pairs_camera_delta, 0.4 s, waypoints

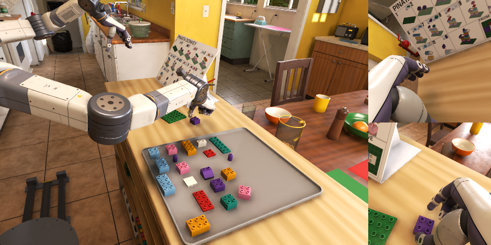R 49 -40 969, -31 60 74, 78 -28 55, 25, tips 15 19 124, 15 75 126, 6 44 74, -10 40 66, -21 39 59. L -301 -348 1075, -4 87 50, -69 33 -64, 96, tips 15 12 123, 21 -106 124, 4 -106 125, -13 -107 122, -28 -104 102. Camera 495, 4 -87 -50

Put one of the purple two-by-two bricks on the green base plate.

R: position x=-1 y=-4 z=+0 rotation rx=-14.3 ry=+5.1 rz=-10.0 grip=-1 thumb thumb_x=+0 thumb_y=+0 thumb_z=+0 index index_x=+0 index_y=+0 index_z=+0 middle middle_x=+0 middle_y=+0 middle_z=+0 ring ring_x=+0 ring_y=+0 ring_z=+0 little little_x=+0 little_y=+0 little_z=+0 | L: position x=+0 y=+0 z=+0
